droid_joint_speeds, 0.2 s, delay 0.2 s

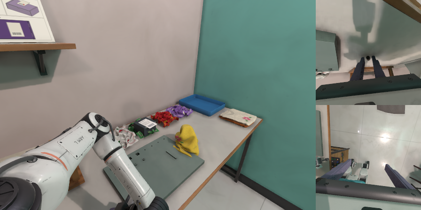R joints 135 32 -106 93 -52 97 -122, 416 -145 416, 0 0 -100, 0 -100 0, 128. L joints 71 55 -125 117 -113 104 16, 186 436 18, -40 69 -61, -86 -51 0, 28. Torso joints 390. Base. Head 49 24. Camera 131 69 614, 60 69 -41, 75 -66 0

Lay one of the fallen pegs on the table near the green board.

[0.00, 0.00, 0.00, 0.00, 0.00, 0.00, 0.00, 0.00, 0.00, 0.00, 0.00, 0.00, 0.00, 0.00, 0.00, 1.00, 0.000, 0.000, 0.000, 0.00, 0.00, 0.00]
